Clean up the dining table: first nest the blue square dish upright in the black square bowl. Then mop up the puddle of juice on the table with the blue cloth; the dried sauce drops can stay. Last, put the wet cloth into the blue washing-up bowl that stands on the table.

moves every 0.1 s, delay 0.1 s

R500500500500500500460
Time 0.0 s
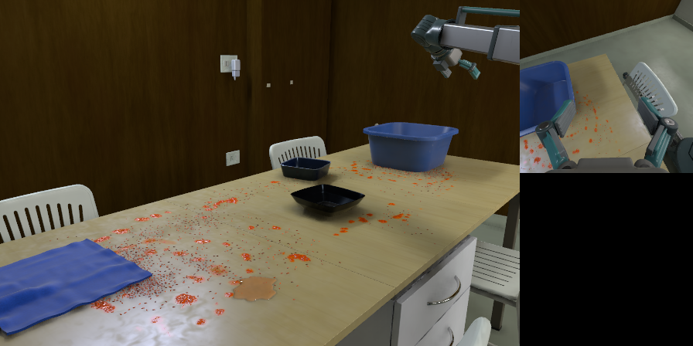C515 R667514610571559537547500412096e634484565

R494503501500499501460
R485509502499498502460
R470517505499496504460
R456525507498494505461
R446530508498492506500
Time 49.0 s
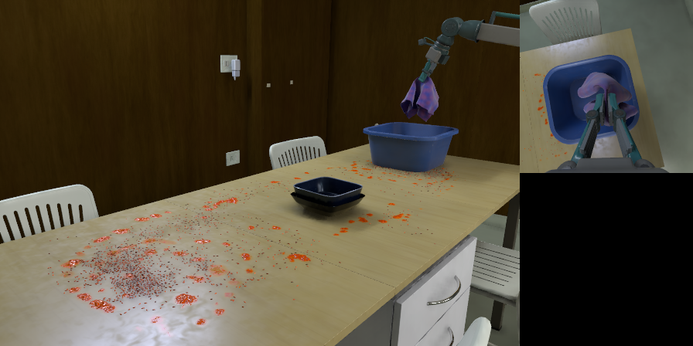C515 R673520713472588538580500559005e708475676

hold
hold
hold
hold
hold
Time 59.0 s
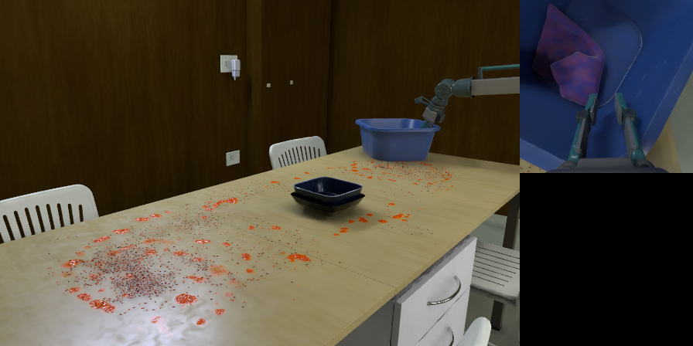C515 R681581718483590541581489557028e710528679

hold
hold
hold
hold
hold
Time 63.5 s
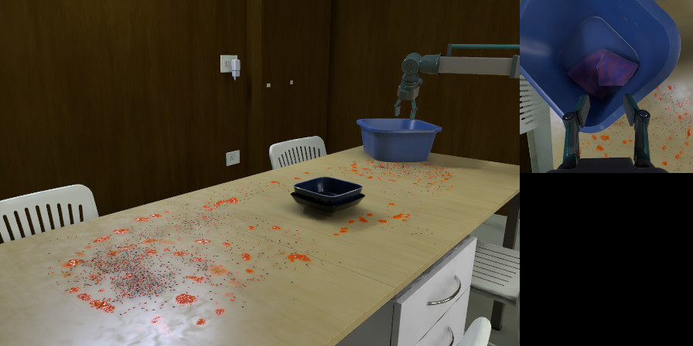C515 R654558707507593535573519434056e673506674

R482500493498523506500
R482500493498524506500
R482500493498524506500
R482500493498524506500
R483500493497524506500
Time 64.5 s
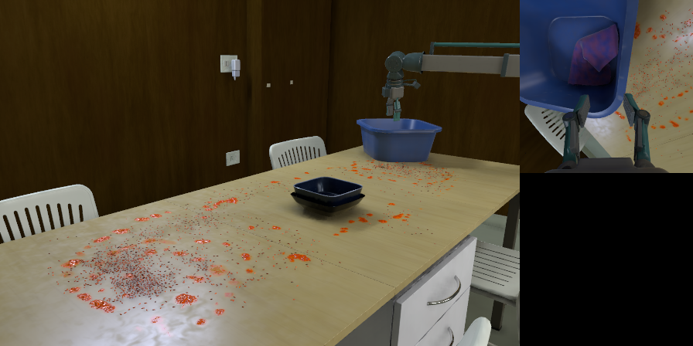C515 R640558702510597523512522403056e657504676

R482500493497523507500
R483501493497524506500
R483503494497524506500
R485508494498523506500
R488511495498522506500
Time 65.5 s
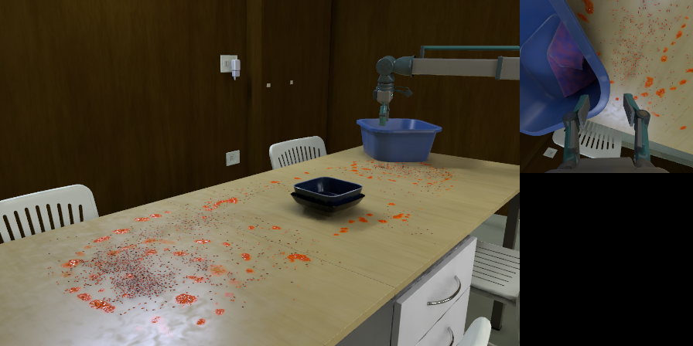C515 R630564698506599513457515411056e649507678

hold
hold
R501509502
R501519504
R502528505
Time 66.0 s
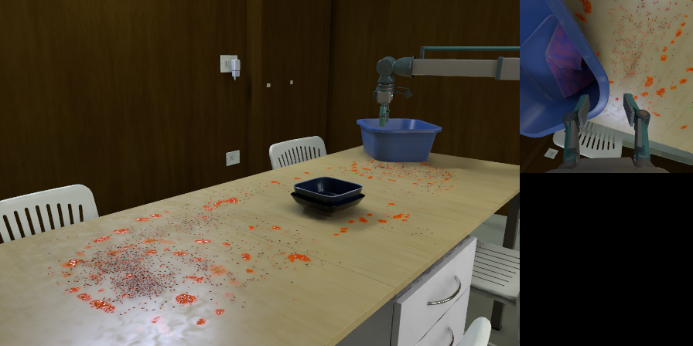C515 R630565698506599513457514411056e649508678

R502530505
R502527504
R502521503
R501514502
hold
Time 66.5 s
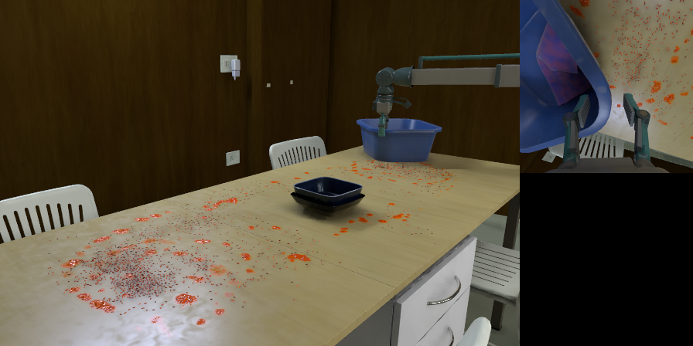C515 R631575700506599513457514411056e649518680

hold
R500500500500500500460
R500500500500500500460
R500500500500500500460
hold
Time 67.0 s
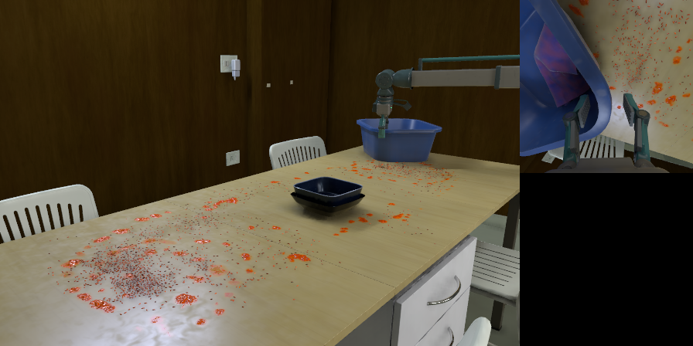C515 R631577700506599513457514411052e650519680

R500500500500500500460
R500500500500500500464
hold
hold
hold
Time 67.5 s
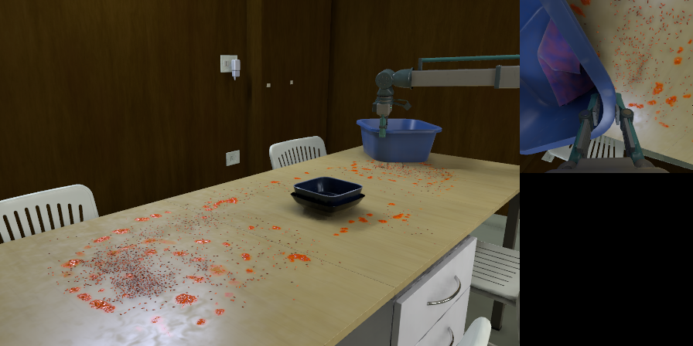C515 R631576700507599514458515411021e649519680

hold
hold
hold
hold
hold
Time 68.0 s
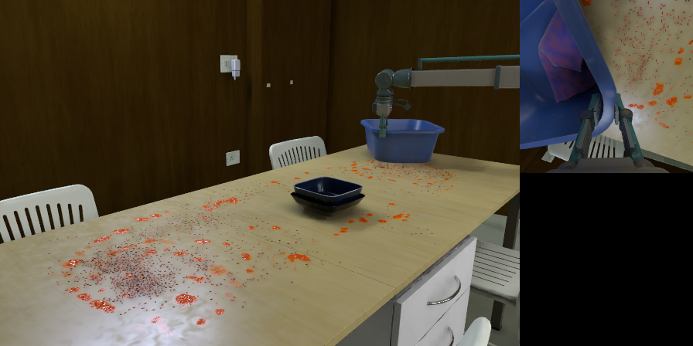C515 R631576700507599514458516411019e649519680

hold
R504500496500498501500
R509500492500494500500
R518500487501489500500
R524500484500485500500
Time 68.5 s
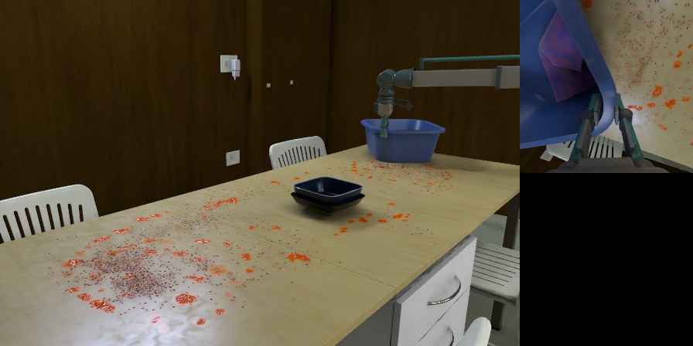C515 R633576698507599515461517410019e650519678

R531500482500481500500
R536500481500478500500
R541500481499477500500
R543500482499477500500
R544500485499478500500
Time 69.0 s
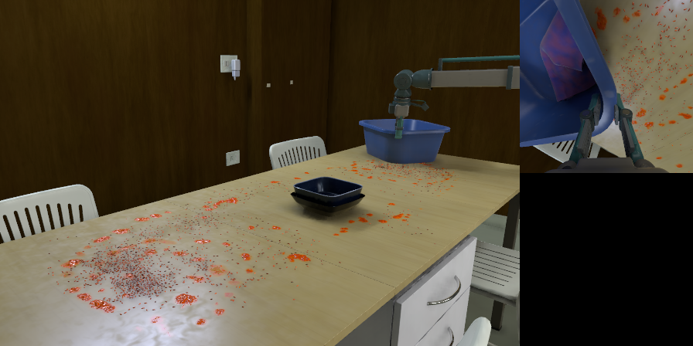C515 R646576691502598518488518402019e665519670

R544500487499478500500
R544501490499478500500
R545501492499477499500
R545501495499477499500
R545501497499477499500
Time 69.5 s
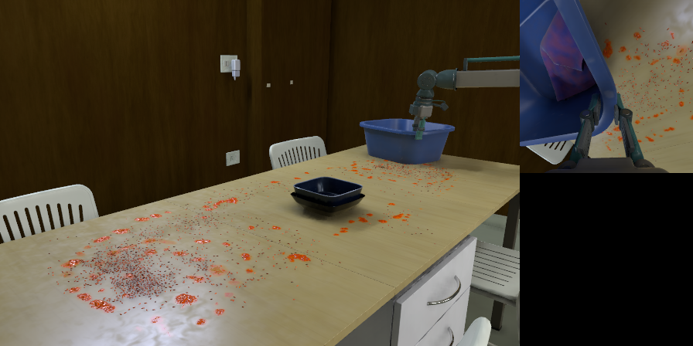C515 R664576687496598518519518404019e686519664

R545501499499478499500
R545501502499478499500
R544501504499478499500
R543501507499478499500
R542501509499477498500
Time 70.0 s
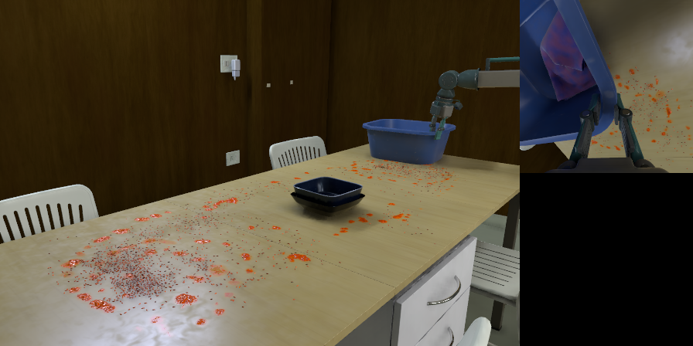C515 R683576687490598516549518415019e707519664

R541501511499477498500
R541501514499477498500
R540501516500478498500
R538501518500478498500
R537501520500478498500
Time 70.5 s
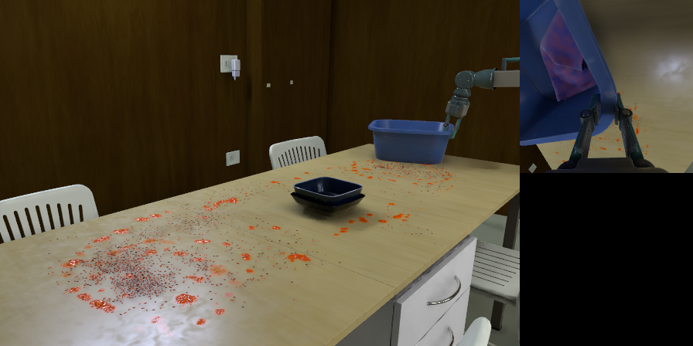C515 R699576692485598511574518436019e725519669

R535501522500478498500
R533501524500478498500
R531501525500477498500
R529501527501477498500
R527501528501477498500
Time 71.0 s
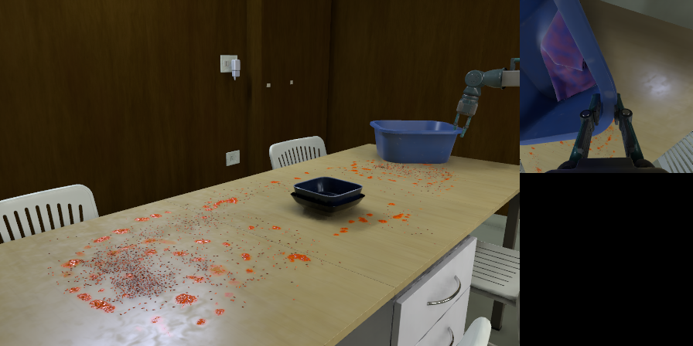C515 R713576701482598506591519463019e739519679

R525501530501478498500
R523501531501478498500
R521502532501478498500
R518502533501477498500
R516502533501477498500
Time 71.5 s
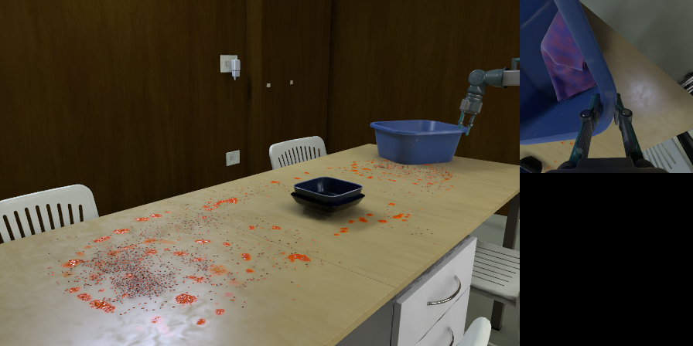C515 R722576713481598500598519494019e748519692

R512502532502479498500
R510502529502481498500
R506502524502485498500
R504502519502489498500
R502502512502493498500
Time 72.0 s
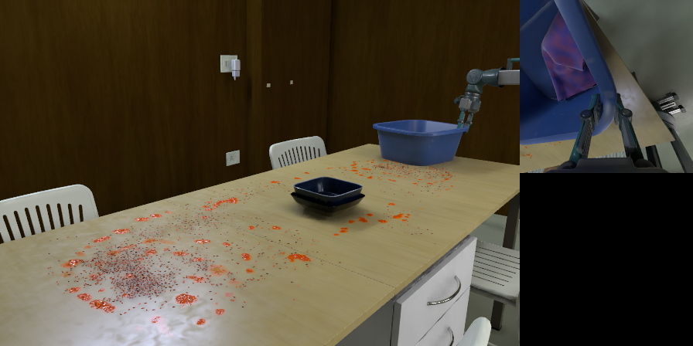C515 R727576725481598495596519521019e751519706

hold
hold
hold
hold
hold
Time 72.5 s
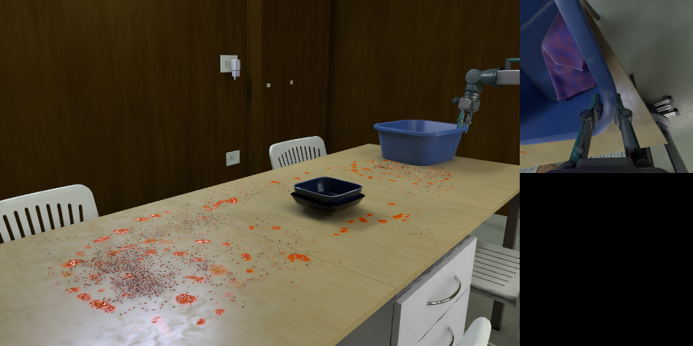C515 R727576727481598495595519525019e752519709

hold
R498501499502499497500
R496501497502499496500
R492501494502498496500
R489501490502497497500
R486501487502496497500
R484501485502495497500
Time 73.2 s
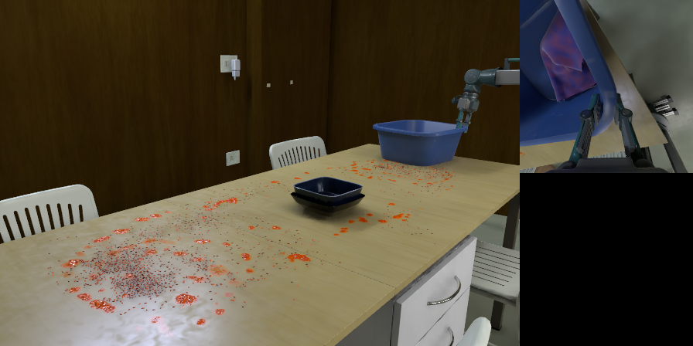C515 R726577726483598495595518526019e750519708

R482501484502495498500
R481501483501495498500
R481501483501495498500
R481501484501495498500
R482501484501495498500
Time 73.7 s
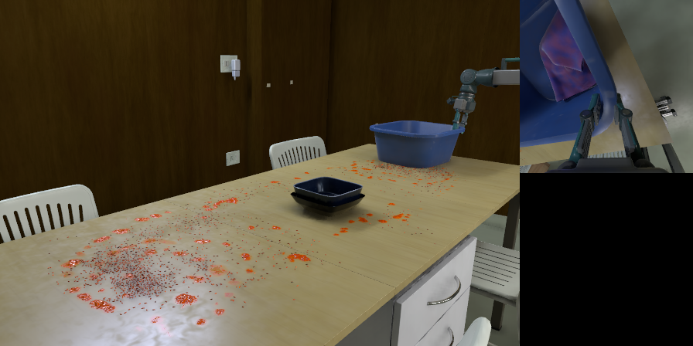C515 R719577720484598494594517531019e743519703

R482501484501495498500
R485501486
R488501489501497498500
hold
R496501496
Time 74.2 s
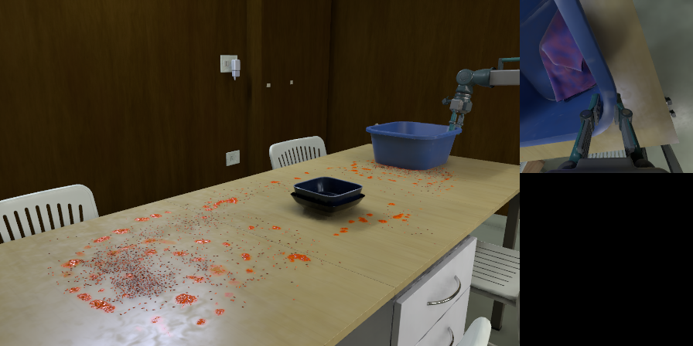C515 R713577714484599494592517535019e738519698

hold
hold
hold
hold
hold
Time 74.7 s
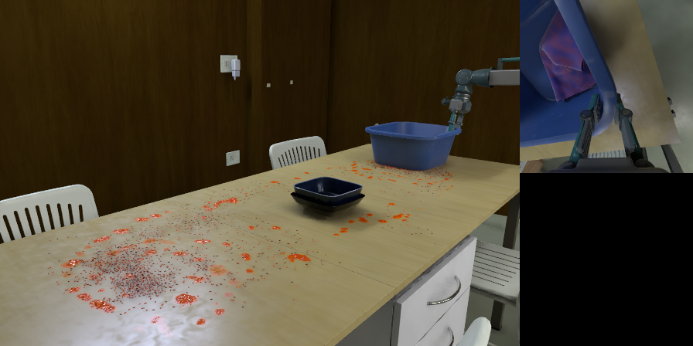C515 R712577713484599494592517536019e737519698

hold
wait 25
R499501500501499498533
hold
hold
hold
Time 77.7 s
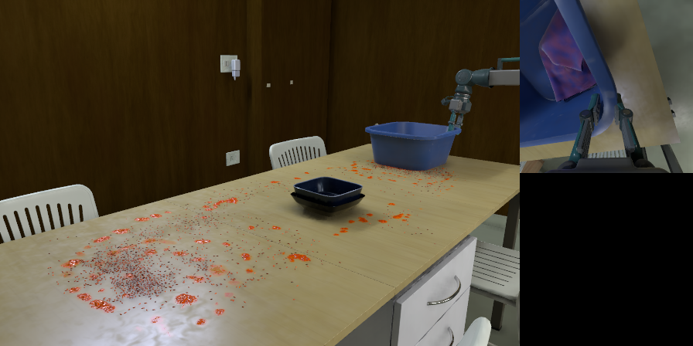C515 R712577713485599494592516536024e737519698

R500499500
hold
hold
hold
R501496500
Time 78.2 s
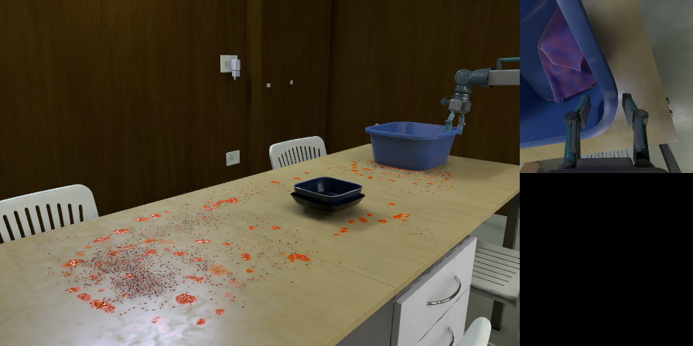C515 R712577713486599494592515537052e736519697

R502487501
R504475502
R506461502501500501500
R509453501503500500528
R512449497508500500500
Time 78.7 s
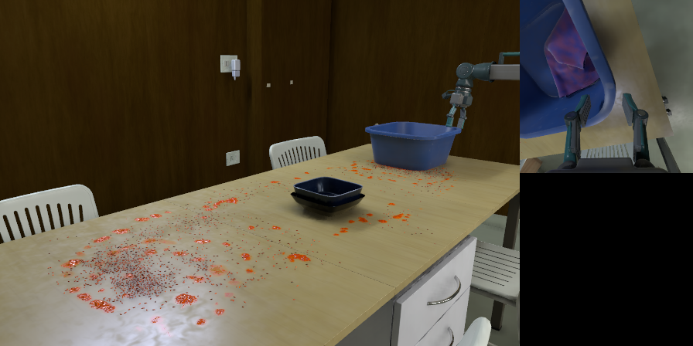C515 R713568713486599495592515537052e737513697

R515451493513501500500
R517456488518501500500
R518462487521502500500
R517467486522502500500
R515471487521502500500
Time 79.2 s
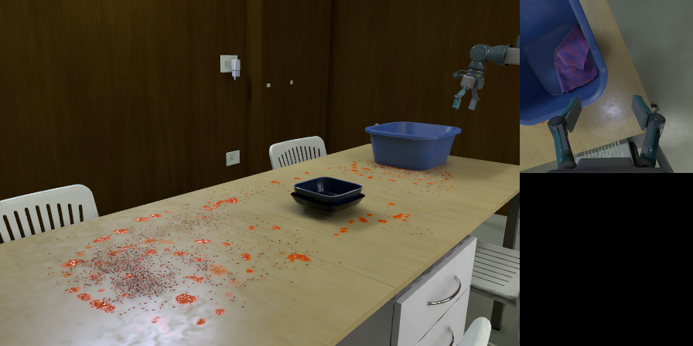C515 R719550710486598516592508538080e743497685

R513477489517501500500
R509484492512501500500
R505491496
R502497499503500500500
hold
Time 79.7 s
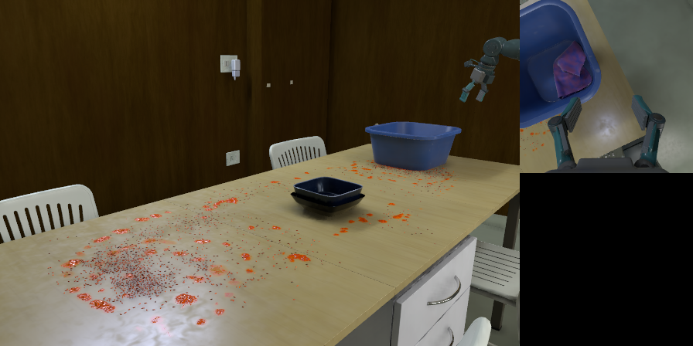C515 R723542706486593534593500537080e749492669

R500500500
hold
hold
hold
hold
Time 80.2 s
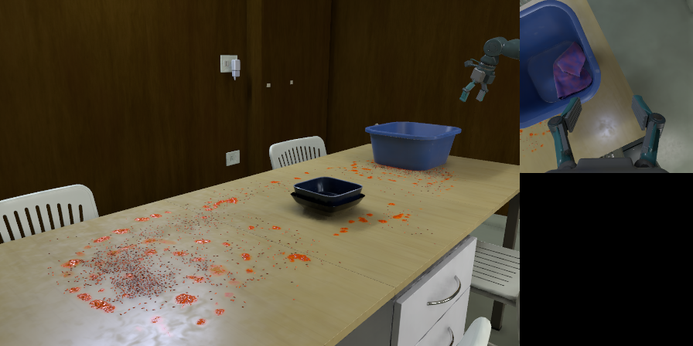C515 R723542706486593535593500537080e749492669

hold
hold
hold
hold
hold
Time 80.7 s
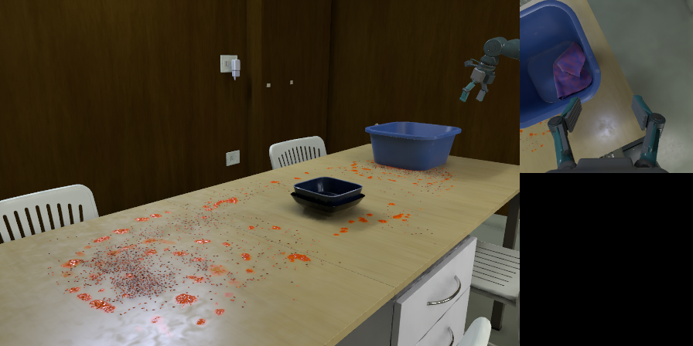C515 R723542706486593535593500537080e749492669

done
